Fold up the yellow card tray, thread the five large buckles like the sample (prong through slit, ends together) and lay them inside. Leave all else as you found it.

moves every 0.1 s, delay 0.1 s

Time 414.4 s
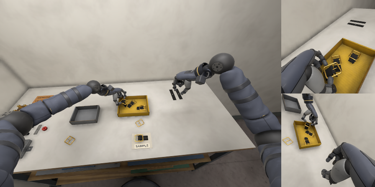C546 R547598348500600500429500570013t515527624i515566626m506544574r490541566l479539560e607591279 L467640363537590478456496410022t518479607i517430608m506454562r490456555l478458550e391582289 E500546

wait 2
L501504498
L502509496
L506508494
L510504494
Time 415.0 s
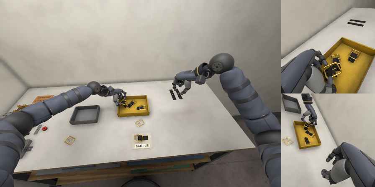C546 R547599348500600500429500570013t515527624i515566626m506544574r490541566l479539560e607591279 L468642363537590478456496410022t518479607i517430608m506454562r490456555l478458550e392583289 E500546

L513503493
L513504493
L514506493
L514509493
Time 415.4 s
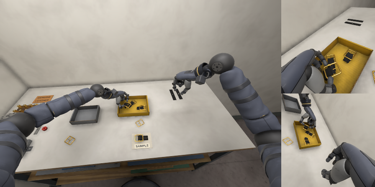C546 R547598348500600500429500570013t515527624i515566626m506544574r490541566l479539560e607591279 L473644360537590478456496410022t518479607i517430608m506454562r490456555l478458550e393584289 E500546

L513511494
L512512494e506504503
L510513495e505503502
L508512496
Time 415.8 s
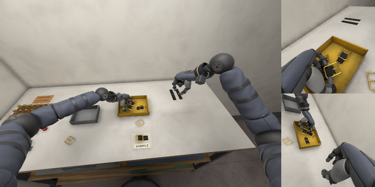C546 R547598348500600500429500570013t515527624i515566626m506544574r490541566l479539560e607591279 L479648357537590478456496410022t518479607i517430608m506454562r490456555l478458550e395586290 E500546

L505511497
L504508498
L502505499
hold
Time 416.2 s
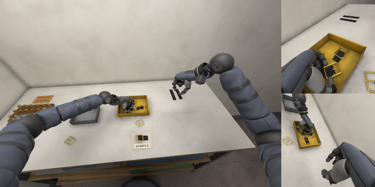C546 R547598348500600500429500570013t515527624i515566626m506544574r490541566l479539560e607591279 L481653356537590478456496410022t518479607i517430608m506454562r490456555l478458550e397588290 E500546

hold
Lt499491497m500501501
Lt499493497i500508497m500501502r500501501l501500501
Lt499498499i500501499m500502506r500502504l501502505
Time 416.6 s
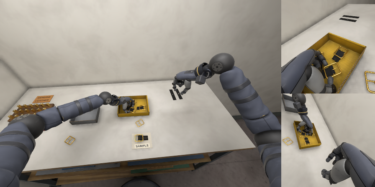C546 R547598348500600500429500570013t515527624i515566626m506544574r490541566l479539560e607591279 L481653356537590478456496410021t517479607i517430608m506455563r490457555l478458550e397588290 E500546

Lt499503499i499495499m500501509r500501506l501503506
Lt498504500i499494500m500499507r500502506l500501505
Lt499504500i499493500m500500506r500501503l500500502
Lr500500502l501500502
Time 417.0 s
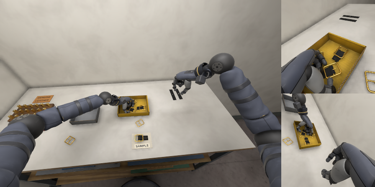C546 R547598348500600500429500570013t515527624i515566626m506544574r490541566l479539560e607591279 L481653356537591478456496410026t516482607i516426607m506456571r490459562l478461557e397588290 E500546

Li500497500r500500502l501501502
Li500498500l500500502
L500496500r500500502
L500489500r500500502l500500501
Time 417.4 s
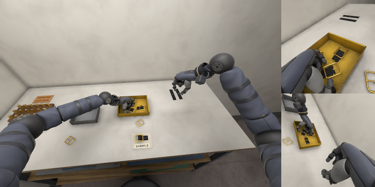C546 R547598348500600500429500570013t515527624i515566626m506544574r490541566l479539560e607591279 L481653356537590478456496410029t516483607i516422607m506457574r490459564l478461559e397588290 E500546

L500475500i500501500
L500461500i500502500r500501501
L500450500i500502500
L500446500e490475504
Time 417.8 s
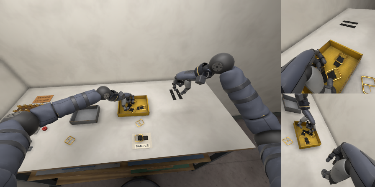C546 R547598348500600500429500570013t515527624i515566626m506544574r490541566l479539560e607591279 L481641356537591478456496410028t516483607i516423607m506457574r490460566l478461559e395584291 E500546

L500460500
L500484500
hold
L500500500
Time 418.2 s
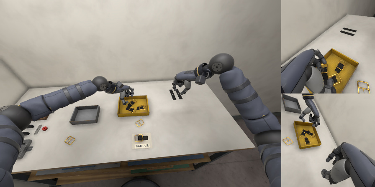C546 R547599348500600500429500570013t515527624i515566626m506544574r490541566l479539560e607591279 L481628356536591478456496410028t516483607i516423607m506457574r490460566l479461559e392577292 E500546

hold
R502499506500504500500 L501497498500496500500
R505500515499510501500 L503494495500491500500
R508510528498514502500 L506495487501484500500
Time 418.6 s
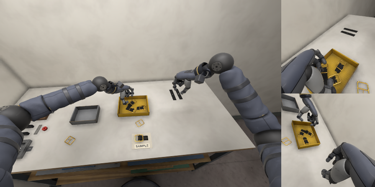C546 R548598350500600500432500573013t515527624i515566626m506544574r490541566l479539560e607591280 L482627355537590480460496408028t516483607i516423607m506457574r490460566l479461559e392577292 E500546

R511522540498517502500 L510499479501478500500
R512530545498518502500 L514504474501474500500
R513534546499518502500 L516508472501473500500
R513536545499517502500 L516511472501473500500
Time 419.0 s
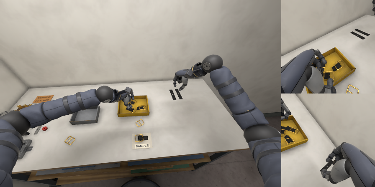C546 R552608366496600496452501588013t515527624i515566626m506544574r490541566l479539560e602593284 L486627347541591494492498400028t516483607i516423607m506457574r490460566l479461559e391581289 E500546

R513538543500516502500 L516514472501473500500e524530501
R512539542500516502500 L516518472501473500500e530531502
R512540540500517502500 L515521474501473500500e536533500
R509536532500515501500 L512520480501477500500e533529498
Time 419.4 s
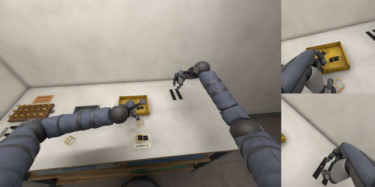C546 R557625385491599496475502597013t515527624i515566626m506544574r490541566l479539560e593595289 L493633335541590513532499405028t516483607i516423607m506457574r490460566l479461559e400594289 E500546

R506531520500512501500 L508518487500483500500
R503518511501508501500 L503512493500490501500
R501507504 L501505497
hold
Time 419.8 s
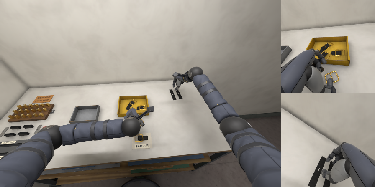C546 R560635393488599497490502599013t515527624i515566626m506544574r490541566l479539560e586596293 L496639330537590522552500414028t516483607i516423607m506457574r490460566l479461559e411603288 E500546

hold
L499515500500499500500
L499529500500497500500
L499530500e502509493
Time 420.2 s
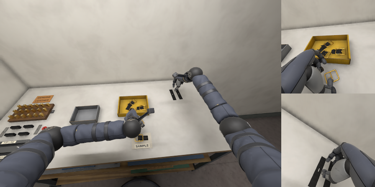C546 R560636393489599497490502599013t515527624i515566626m506544574r490541566l479539560e586596293 L495644331536591522553500415028t516483607i516423607m506457574r490460566l479461559e412604287 E500546

L500524500e500505496
L499517500
L500511499
L500507499
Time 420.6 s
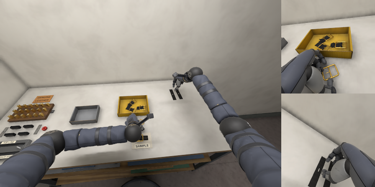C546 R560635393489599497490502599013t515527624i515566626m506544574r490541566l479539560e586596293 L495653331536591523554500416028t516483607i516423607m506457574r490460566l479461559e412607284 E500546

L500505500
hold
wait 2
Lt501495500i501505500
hold
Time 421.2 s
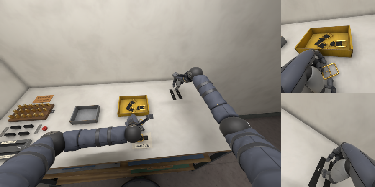C546 R560635393489599497490502599013t515527624i515566626m506544574r490541566l479539560e586596293 L495654331536590523554500416028t516482606i516424607m506457574r490460566l479461559e412608284 E500546

Li500505500
Li500505500
hold
Lt499502500i500500501
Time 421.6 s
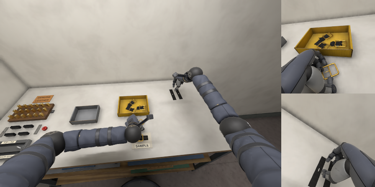C546 R560635393489599497490502599013t515527624i515566626m506544574r490541566l479539560e586596293 L495654331536590523554500416021t518479606i517430607m506457574r490460566l479461559e412608284 E500546

Lt498499499i500502499m500500499r500500499l500499499
Lt499496499i501504499m500500497r500500497l501500498
Lt499494499l501499497
Li501506498m500500497r500500497
Lt500494499i501507498m500500497r500500497l501500497
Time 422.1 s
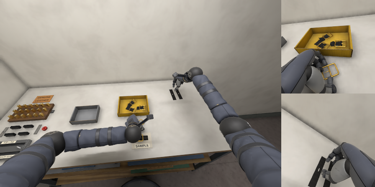C546 R560635393489599497490502599013t515527624i515566626m506544574r490541566l479539560e586596293 L495654331536590523554500416021t518479606i517430607m507457572r490460564l479461557e412608284 E500546

Lm500500497r500500497l500500498
L499501501m500500497r500500497l500500498
L500499501t499494498m500500497r500500497l500500498
L500497501
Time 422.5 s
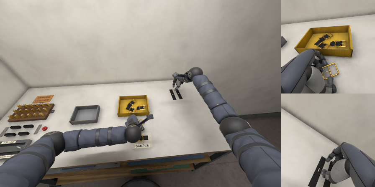C546 R560635393489599497490502599013t515527624i515566626m506544574r490541566l479539560e586596293 L495654331536590523554500416021t518479607i517430608m507456568r491460560l479460554e412608284 E500546

L500495500t499495498i500506498m500500497r499499498l500499498
L496492499500499500500t500497499i501504499
L491489498500497500500t500498499i501504499m500499499r499498500
L483486496500495500500m500499501l500500501
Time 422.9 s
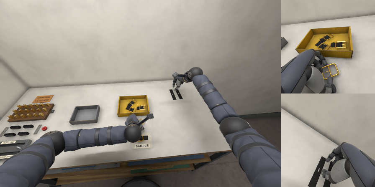C546 R560635393489599497490502599013t515527624i515566626m506544574r490541566l479539560e586596293 L495652330536591523554500416021t517478607i517430608m507456564r490460558l479460552e412608284 E500546

L474483495500493500500m500500502r500499501e483493497
L469482494500491500500e480491495
L467483493500490500500e479493492
L466488492500490500500t500497498i500505498e479495489
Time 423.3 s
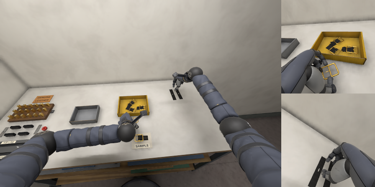C546 R560635393489599497490502599013t515527624i515566626m506544574r490541566l479539560e586596293 L485645329533591527563500422021t517478607i517430608m507456566r490458559l478459553e405605282 E500546

L464492492500489500500m500499499r500500499e478495488
L463497492500489500500t500497499m500499498r500499499l500499499e478495486
L463502492500489500500t500498499i501504499m500500499e479495484
L464507493500489500500m500500501l501500500
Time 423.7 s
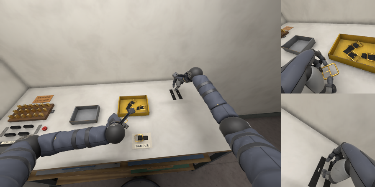C546 R560636393489599497490502599013t515527624i515566626m506544574r490541566l479539560e586596293 L469641325529590532574500433021t518478607i517430608m507455565r490458558l478459553e395603277 E500546

L466511493500490500500r500501501l501501501
L467515493500490501500
L468518493499490501500l500500501
L472518494499492500500e487495486
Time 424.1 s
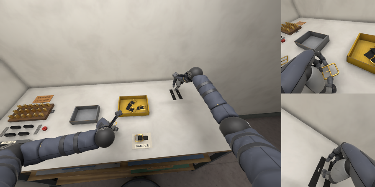C546 R560635393489599497490502599013t515527624i515566626m506544574r490541566l479539560e586596293 L454646322523590536584500445021t518478607i517430608m506455566r490458559l479460553e387601268 E500546

L480515496500494500500e490495490
L488511497500496500500e495498494
L495507499
L499505500
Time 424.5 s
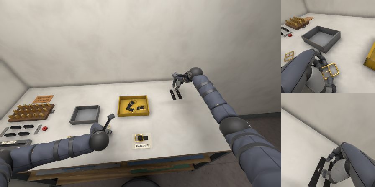C546 R560636393489599497490502599013t515527624i515566626m506544574r490541566l479539560e586596293 L444653321520591537589499454021t518478607i517430608m506455566r490459559l478459554e383600264 E500546

hold
L501502499
hold
hold
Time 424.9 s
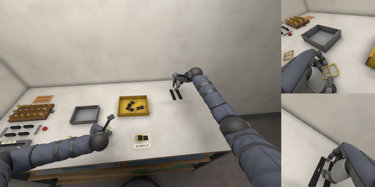C546 R560636393489599497490502599013t515527624i515566626m506544574r490541566l479539560e586596293 L444654320520591537589499454021t518478607i517430608m506455566r490459559l478459554e383600263 E500546

L500500500
hold
Lt500499499i500502499
L500499500t500499500i500501500
Lt500502500i500498500
Lt500503500i500497500
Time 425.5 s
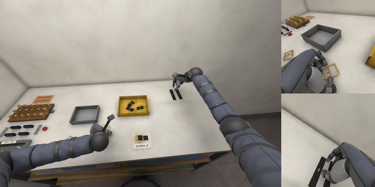C546 R560636393489599497490502599013t515527624i515566626m506544574r490541566l479539560e586596293 L444654320520591537589499454021t518478607i517429608m506455566r490459559l478459554e383601263 E500546

Lt499505500i500495500
Lt499503500i499496500m500501504r500500502l500501502
Lm500501505r500500503l500501504
Lm500500505r500500504
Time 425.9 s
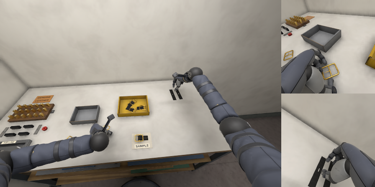C546 R560636393489599497490502599013t515527624i515566626m506544574r490541566l479539560e586596293 L444654320520591537589499454028t517483607i517424608m507456568r490459560l478460555e383600263 E500546

L500498500t499500500m500500504l501501504
L500495500m500500503r500500502l501500502
L500491500r500500502
L500488500l500500501
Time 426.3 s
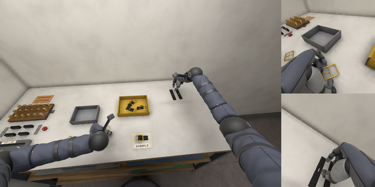C546 R560636393489599497490502599013t515527624i515566626m506544574r490541566l479539560e586596293 L444653320520591537589499454028t516483607i516424608m506456573r490459564l479461559e383600263 E500546

L500489500501503500500r500501501
L499492500501509500500r500501501
L499495501500517500500
L498495502500524500500
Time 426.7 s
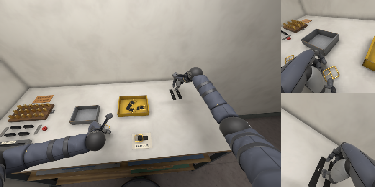C546 R560636393489599497490502599013t515527624i515566626m506544574r490541566l479539560e586596293 L444649320523591536584500446028t516483607i516424608m506456574r490459566l478461560e380598263 E500546

L498495502500529500500e474467487
L499495501500530500500e475465486
L500495502500530500500e478467485
L500496502500530499500
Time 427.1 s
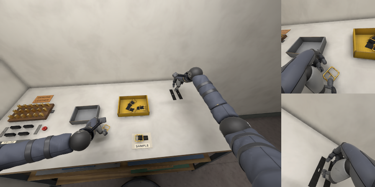C546 R560635393489599497490502599013t515527624i515566626m506544574r490541566l479539560e586596293 L444647321535591523554500416028t516483607i516424608m506456574r490460566l478461560e370585257 E500546

L499496502500530499500
L499496502500530500500
L500496503500530500500
L500497503500530500500
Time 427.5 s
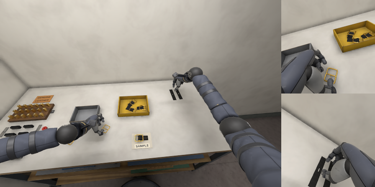C546 R560636393489599497490502599013t515527624i515566626m506544574r490541566l479539560e586596293 L444645321542591505512500401028t516483607i516424608m506456574r490460566l478461560e365574253 E500546

L500497503500527499500
L500497503500523499500
L501497502500520500500e501482515
L501497501500519500500
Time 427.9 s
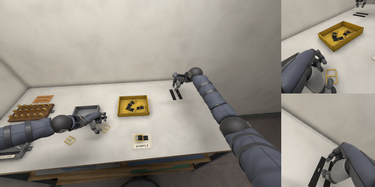C546 R560636393489599497490502599013t515527624i515566626m506544574r490541566l479539560e586596293 L444644322541590489475500403028t516483607i516424608m506456574r490460566l478461560e364567255 E500546

L501498502500518500500
L501498502500517500500
L501498501500517500500
L502498501500522500500e505513507
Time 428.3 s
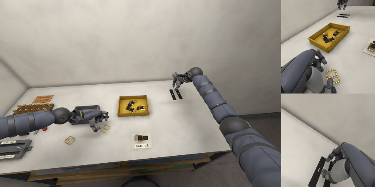C546 R560636393489599497490502599013t515527624i515566626m506544574r490541566l479539560e586596293 L444643322537591479451500413028t516483607i516424608m506456574r490460566l478461560e365561261 E500546

L502497501500527500500
L503497501500530499500
L503496502500530499500
L503497502500530500500
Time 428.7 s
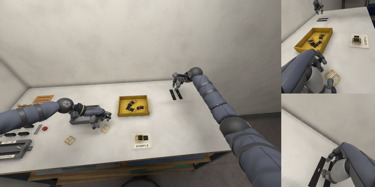C546 R560635393489599497490502599013t515527624i515566626m506544574r490541566l479539560e586596293 L445642322526590466421500439028t516483607i516424608m506456574r490460566l478461560e368567266 E500546

L502497502501530500500
L502498501501530500500e520504529
L502498501500530500500
L503498501500530501500
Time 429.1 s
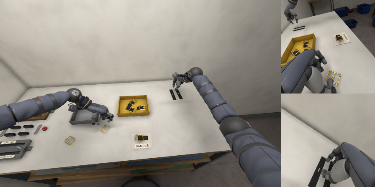C546 R560635393489599497490502599013t515527624i515566626m506544574r490541566l479539560e586596293 L445641323509591459402501480028t516483607i516424608m506456574r490460566l478461560e376570277 E500546

L503498501500530501500
L502498501500530500500
L502498500500529500500e525499523
L502498499500524501500
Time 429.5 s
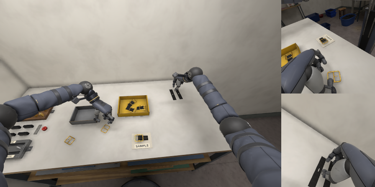C546 R560635393489599497490502599013t515527624i515566626m506544574r490541566l479539560e586596293 L445640323490591459403501525028t516483607i516424608m506456574r490460566l478461560e386572289 E500546

L501499499500518501500
L501500499500510500500
L500500500500504500500
hold
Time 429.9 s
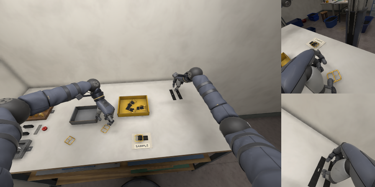C546 R560636393489599497490502599013t515527624i515566626m506544574r490541566l479539560e586596293 L445640323481591463411500546028t516483607i516424608m506456574r490460566l478461560e393572295 E500546

L500500500
R500501500 L500501500
R500512500 L501512500500499500500
R501526500 L502525500
R500531500 L502529500
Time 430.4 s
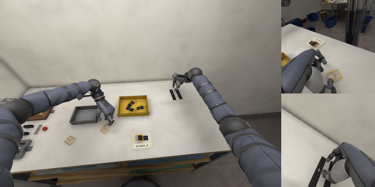C546 R560637393489599497490502599013t515527624i515566626m506544574r490541566l479539560e585596293 L445642323481591463411500546028t516483607i516424608m506456574r490460566l478461560e394573295 E500546

R500527500 L501526501e509510502
R500519500 L500519500
R500513499 L500512499
R500509499 L500507499
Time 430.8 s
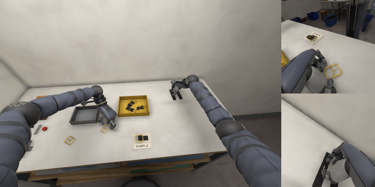C546 R560649393489599497490502599013t515527624i515566626m506544574r490541566l479539560e583599292 L446653323481591462411500546028t516483607i516424608m506456574r490460566l478461560e398578296 E500546

R501508499 L500505500
R501509499
hold
Lt500499500
